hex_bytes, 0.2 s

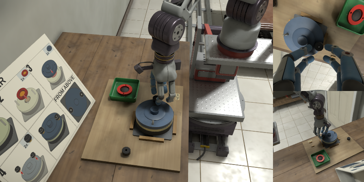R 81 623 664, 0 100 0, -21 0 98, 33, tips 18 -25 146, 18 24 147, -18 21 146, -18 -21 146. Base. Camera 720, 0 67 74, 100 0 0

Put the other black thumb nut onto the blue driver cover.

86A79B7478018065C5BFC8008008008007E97FF800810802800800800800800800
